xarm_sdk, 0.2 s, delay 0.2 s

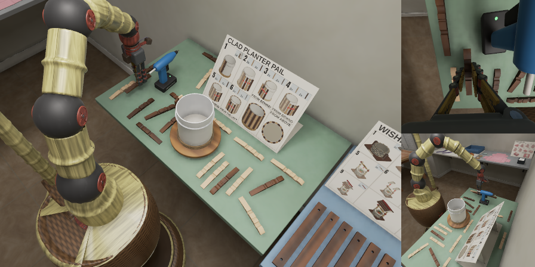R 501 367 55, 0 0 -100, 1 -100 0, 18. Base. Camera 23 -472 1001, 40 38 -83, 69 -72 0
arm.set_servo_cartesian([501.5, 366.7, 55.3, 179.8, 0.1, 0.6])
arm.set_gripper_position(117)
base.move(0.0, 0.0, 0.0)

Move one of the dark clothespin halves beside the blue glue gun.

arm.set_servo_cartesian([584.5, 381.7, 53.3, 179.8, 0.2, 0.6])
arm.set_gripper_position(90)
